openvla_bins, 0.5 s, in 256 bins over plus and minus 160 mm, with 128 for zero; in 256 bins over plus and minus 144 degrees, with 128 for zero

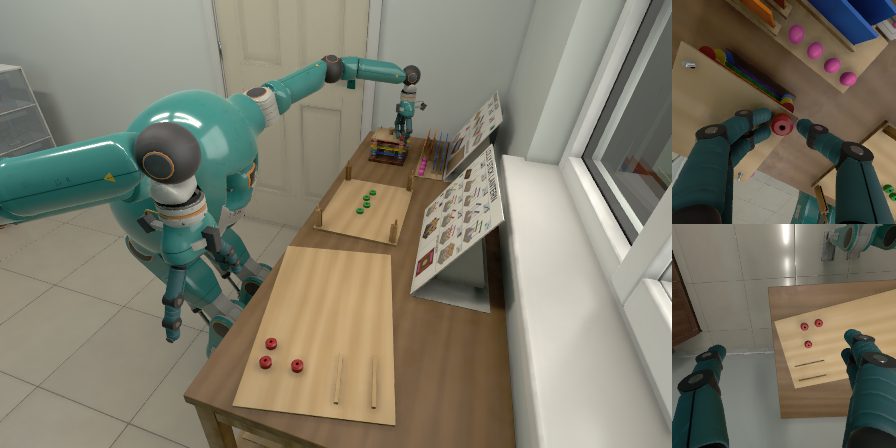R -204 109 562, -3 82 57, 31 -54 78, 126, tips 0 -75 146, 12 74 147, -12 74 147. L 272 -356 1475, -2 82 57, 24 55 -80, 28, tips 0 23 145, 12 -22 147, -12 -22 147. Base. Camera 666, 3 -82 -57

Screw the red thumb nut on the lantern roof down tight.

128 128 128 128 128 128 255 128 128 128 128 128 128 128 128 128 129 127 129 129 84 98 56 128 128 128 128 128 128 128 128 128 128 128 128
